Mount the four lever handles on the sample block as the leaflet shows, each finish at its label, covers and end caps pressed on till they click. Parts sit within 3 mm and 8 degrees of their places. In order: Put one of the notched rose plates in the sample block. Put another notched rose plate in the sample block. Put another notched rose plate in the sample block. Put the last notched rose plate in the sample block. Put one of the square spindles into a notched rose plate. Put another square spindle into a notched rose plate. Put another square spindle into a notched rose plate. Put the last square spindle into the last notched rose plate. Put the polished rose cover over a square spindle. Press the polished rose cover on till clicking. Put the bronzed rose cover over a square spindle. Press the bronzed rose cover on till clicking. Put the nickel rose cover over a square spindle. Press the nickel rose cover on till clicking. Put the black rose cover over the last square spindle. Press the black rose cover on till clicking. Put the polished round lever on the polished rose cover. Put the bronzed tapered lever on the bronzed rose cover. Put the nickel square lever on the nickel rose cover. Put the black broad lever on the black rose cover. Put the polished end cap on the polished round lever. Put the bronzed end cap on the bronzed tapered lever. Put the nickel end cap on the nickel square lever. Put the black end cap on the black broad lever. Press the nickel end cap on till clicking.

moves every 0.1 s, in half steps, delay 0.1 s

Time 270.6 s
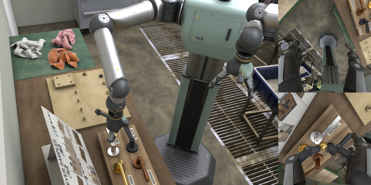C543 R489757452500599514537487592016t500480629i523578645m500513631r477578645e471653508 L600685457500600500405500530126t500576645i523426647m500426647r477426647e672609455

R525492403
R522494418
R518496439
R511500460
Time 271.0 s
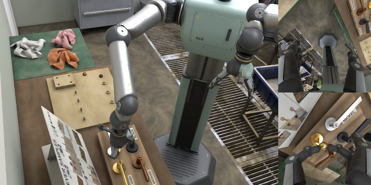C543 R493756432499599515537487592016t500480629i523578645m500513631r477578645e488655491 L600685457500600500405500530126t500576645i523426647m500426647r477426647e672609455

R506502475
R501502489
R500502497
hold
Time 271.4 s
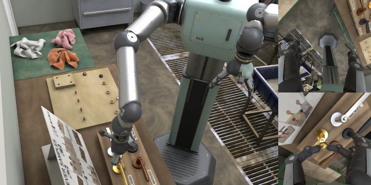C543 R494757427499599514537487592016t500480629i523578645m500513631r477578645e496658486 L600685457500600500405500530126t500576645i523426647m500426647r477426647e672609455

hold
R501498504501500502500
hold
hold
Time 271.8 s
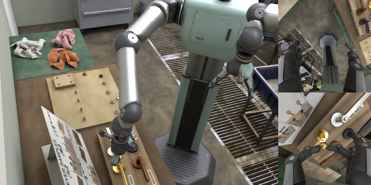C543 R494757427499599515537487592016t500480629i523578645m500513631r477578645e497658485 L600685457500600500405500530126t500576645i523426647m500426647r477426647e672609455

hold
R501498504
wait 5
R504516502497500503500
R507532499494500505500
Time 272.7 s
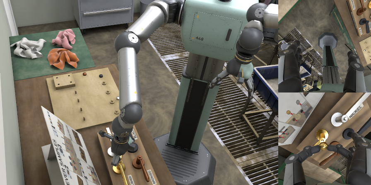C543 R494757427499599515537487592016t500480629i523578645m500513631r477578645e497658485 L600685457500600501405500530126t500576645i523426647m500426647r477426647e672609455

R507534502
R503526503
R499518506
R499512506
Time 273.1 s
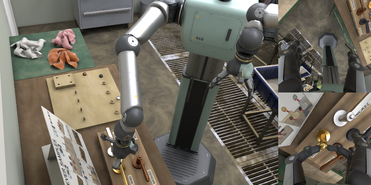C543 R495764426496599512538490592016t500480629i523578645m500513631r477578645e498662485 L600685457500600500405500530126t500576645i523426647m500426647r477426647e672609455

R501508504
R501506504
hold
hold
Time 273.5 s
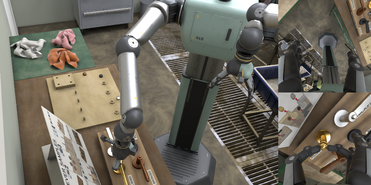C543 R495766427496599512538490592016t500480629i523578645m500514630r477578645e498663485 L600685457500600500405500530126t500576645i523426647m500426647r477426647e672609455

hold
R501508504
R501514504
R499518506
R501518504
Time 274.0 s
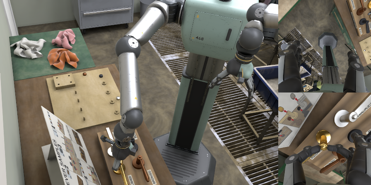C543 R495766426496599512538491592016t500480629i523578645m500514630r477578645e498663485 L600685457500600500405500530126t500576645i523426647m500426647r477426647e672609455

R502518506
R502518506
hold
hold
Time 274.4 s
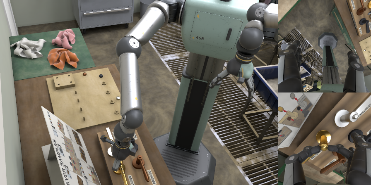C543 R495766426496599511538491592017t500481628i523578645m500515629r477578645e498664485 L600685457500600500405500530126t500576645i523426647m500426647r477426647e672609455

R502510506
R501504504t500510496m500483492
R501504504t500503499m500494498
Rt500499500m500499500
Rm500501500
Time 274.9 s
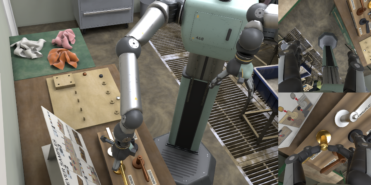C543 R495766426496599512538490592017t500481628i523578645m500515630r477578645e498664485 L600685457500600501405500530126t500576645i523426647m500426647r477426647e672609455

Rt500498500
Rm500502500
Rt500496500i500502499m500504500r500502499
Rt500492502i500509496m500509501r500509495
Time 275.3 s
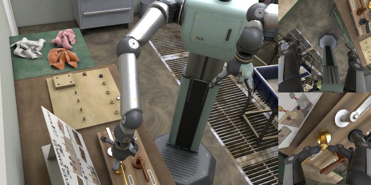C543 R495767426496599512538490592019t500479628i523578645m500516629r477578645e498664485 L600685457500600500405500530126t500576645i523426647m500426647r477426647e672609455

Rt500492501i500516491m500510501r500514492
Rt500496501i500514492m500506501r500514492
Ri500512492r500513491
Ri500509493r500511492
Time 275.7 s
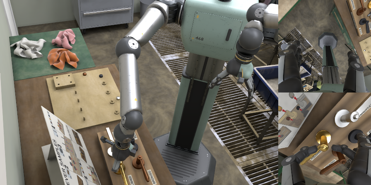C543 R495767426496599512538490592035t500473629i523591638m500525630r477591638e498664485 L600685457500600501405500530126t500576645i523426647m500426647r477426647e672609455

Ri500508494r500508493
hold
Ri500503497
Ri500501499
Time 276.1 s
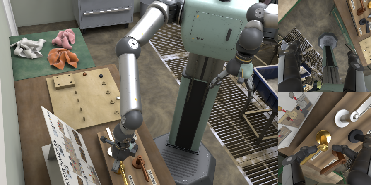C543 R495767426496599512538490592036t500472629i523601630m500526630r477600632e498664485 L600685457500600500405500530126t500576645i523426647m500426647r477426647e672609455

Rr500502498
hold
Rr500502498
R499498506
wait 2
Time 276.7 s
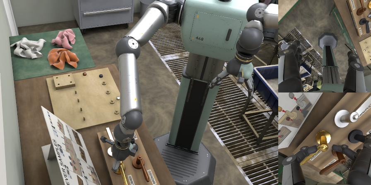C543 R495767427496599512538490592036t500472629i523603629m500526630r477596635e498664485 L600685457500600501405500530126t500576645i523426647m500426647r477426647e672609455

hold
R501484504
R499472508
R489468532
R481470559
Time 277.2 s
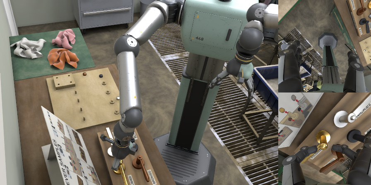C543 R495764427496599512538490592036t500472629i523603629m500526630r477596635e496662486 L600685457500600501405500530126t500576645i523426647m500426647r477426647e672609455

R470480583
R464490596499500498500e415478570
R462498603e422482575
R462500603499500498500
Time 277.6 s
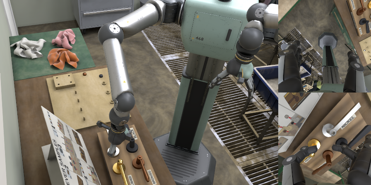C543 R489760443496599511538491592036t500472629i523603629m500526630r477596635e478656499 L600685457500600501405500530126t500576645i523426647m500426647r477426647e672609455

R465502600
R465506600
R465506600499500498500
R465506600
